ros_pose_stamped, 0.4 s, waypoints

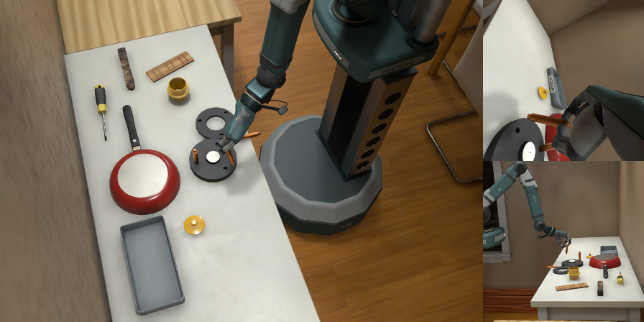R 539 197 117, 46 -11 -88, 68 68 27, 2, tips 17 35 106, 18 58 108, 7 45 63. Base. Camera 793 875 1293, -21 -46 -87, -92 39 2
pose: {position: {x: 0.5392, y: 0.1968, z: 0.1165}, orientation: {x: 0.400, y: 0.884, z: 0.048, w: 0.238}}
gripper: {position: 0.0016}
thumb: {thumb_x: 0.0172, thumb_y: 0.0347, thumb_z: 0.1059}
index: {index_x: 0.0184, index_y: 0.0576, index_z: 0.1079}
middle: {middle_x: 0.0066, middle_y: 0.0449, middle_z: 0.0630}
base: {forward: 0.0000, left: 0.0000, turn_left: 0.000}

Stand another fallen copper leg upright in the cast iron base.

pose: {position: {x: 0.5438, y: 0.2043, z: 0.1275}, orientation: {x: 0.276, y: 0.902, z: -0.009, w: 0.332}}
gripper: {position: 0.0003}
thumb: {thumb_x: 0.0198, thumb_y: 0.0514, thumb_z: 0.0961}
index: {index_x: 0.0216, index_y: 0.0409, index_z: 0.0970}
middle: {middle_x: 0.0066, middle_y: 0.0450, middle_z: 0.0629}
